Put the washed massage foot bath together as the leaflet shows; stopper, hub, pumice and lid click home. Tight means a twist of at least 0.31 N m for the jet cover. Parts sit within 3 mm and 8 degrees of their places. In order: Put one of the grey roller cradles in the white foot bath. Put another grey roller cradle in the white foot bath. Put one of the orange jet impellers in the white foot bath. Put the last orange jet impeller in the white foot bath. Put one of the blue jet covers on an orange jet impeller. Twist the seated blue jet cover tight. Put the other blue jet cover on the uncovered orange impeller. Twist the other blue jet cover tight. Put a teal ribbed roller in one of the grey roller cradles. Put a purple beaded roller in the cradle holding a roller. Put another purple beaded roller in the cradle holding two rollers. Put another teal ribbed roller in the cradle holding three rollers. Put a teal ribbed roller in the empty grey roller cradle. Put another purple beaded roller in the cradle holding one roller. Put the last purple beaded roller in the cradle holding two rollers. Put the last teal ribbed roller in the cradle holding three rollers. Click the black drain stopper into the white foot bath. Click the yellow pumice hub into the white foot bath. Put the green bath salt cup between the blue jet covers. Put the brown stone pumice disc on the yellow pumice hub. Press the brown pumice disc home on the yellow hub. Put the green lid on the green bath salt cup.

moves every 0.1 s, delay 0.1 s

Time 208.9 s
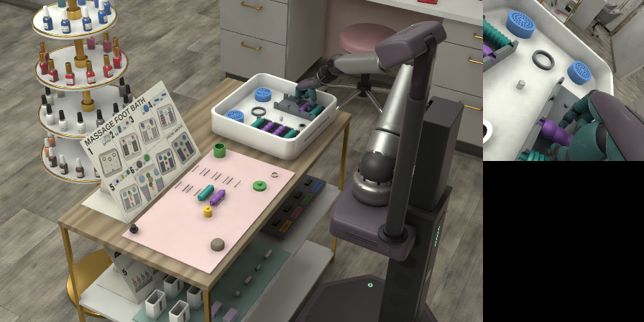C537 R562858807500600500417500555014t515527624i515566626m507545563r490543556l478541551e637769732

R498473494t500496500m500499506r500498504l500499503
R489466480r500496505
R478466462500499500500m499500506r500499506l501499505
R469472447m499500505r500500504
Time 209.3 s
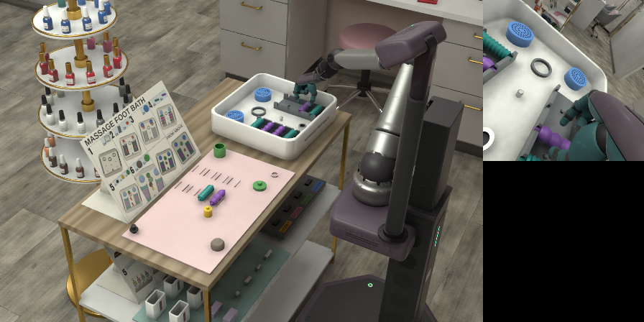C537 R560851804500600500417500555020t515522624i515571626m507544569r490540560l478540554e636766728

R464479439m500500502r500501503l500500503
R463485436m500500502r500500502l500500502
R462490434500499499500m500500502r500500502
R462493434e477478464
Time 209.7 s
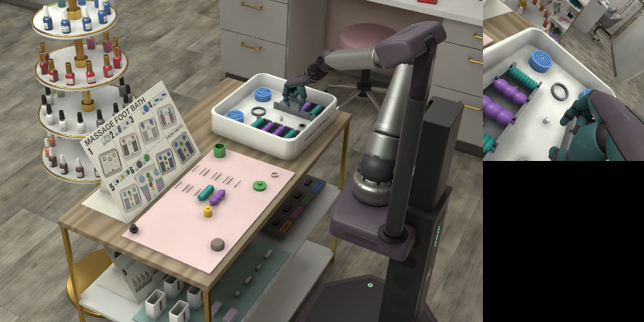C537 R549844786500600500416500555021t515522624i516572626m506544573r490541565l478540558e630757716

R461495434499499500500l501500501e476481464
R462496434499499500500e476483464
R462497434
R462498434500499500500
